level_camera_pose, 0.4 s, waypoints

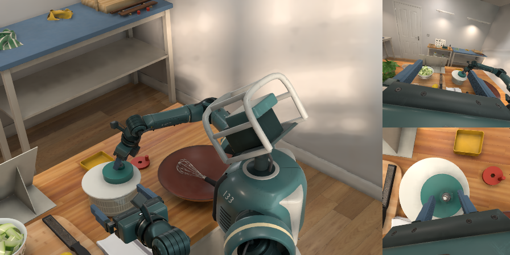R -323 1176 1582, -40 90 19, 41 -1 91, 54. L -201 777 901, -61 7 79, 79 4 61, 110. Base. Camera 1345, -3 55 84, 100 5 0
R419794645460590519541499591054 L450694475439507579579504561110 B500500500

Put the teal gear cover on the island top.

R419797645460590518541499591054
